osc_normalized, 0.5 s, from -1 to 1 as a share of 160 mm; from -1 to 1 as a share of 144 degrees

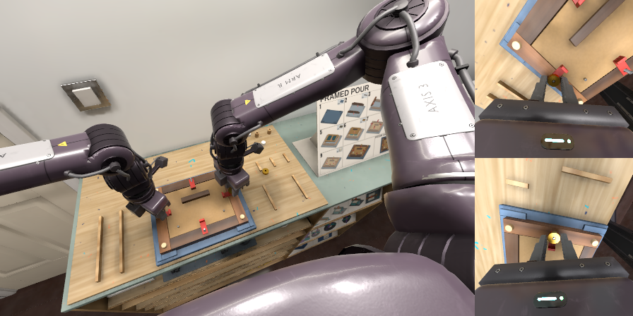R 429 -120 81, 0 0 -100, -96 -28 0, 27. L 428 109 79, 0 0 -100, -76 -65 0, 27. Base. Camera 127 -26 633, 58 -22 -78, -35 -94 0

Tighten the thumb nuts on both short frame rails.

[0.002, 0.004, -0.042, 0.000, 0.001, 0.258, 0.99, 0.002, 0.001, -0.046, 0.001, 0.002, 0.259, 0.99, 0.000, 0.000, 0.000]
